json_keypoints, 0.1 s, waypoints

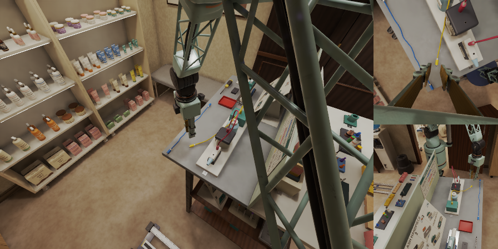R 512 555 140, 7 -5 -100, -56 -83 0, 33. Base. Camera 45 254 808, 55 38 -74, 57 -82 0
{"arm": {"points": [503.0, 561.0, 259.3, 526.7, 576.9, 139.8, 497.1, 533.5, 139.7]}, "base": [0.0, 0.0, 0.000]}

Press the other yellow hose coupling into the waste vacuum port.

{"arm": {"points": [495.2, 560.0, 239.7, 511.8, 580.5, 119.8, 483.0, 536.6, 119.8]}, "base": [0.0, 0.3, 0.000]}
